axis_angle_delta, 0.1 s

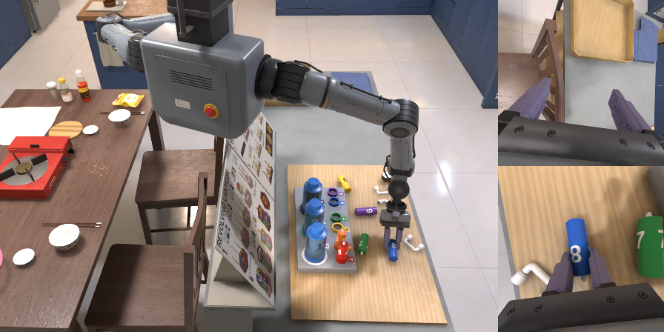R 125 -618 31, -48 -14 -87, -29 96 0, 28. L 609 327 329, 52 -22 -83, 19 -91 36, 94. Base. Camera -1018 -620 1304, 68 33 -65, 42 -91 -2

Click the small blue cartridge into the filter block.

right position: 0.0 0.0 0.7; gripper: 0.0
left position: 0.0 0.0 0.0
